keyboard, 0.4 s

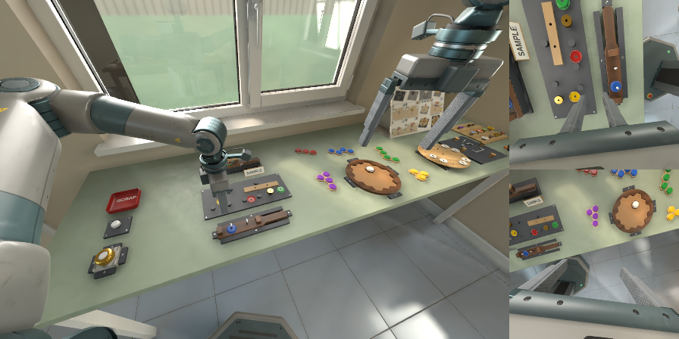R 325 219 335, 0 100 0, 100 0 -9, 128. L -104 468 343, 0 100 0, 31 0 -95, 40. Camera 539, 0 67 74, 100 0 0

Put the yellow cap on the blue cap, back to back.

L> a18 f7 w38
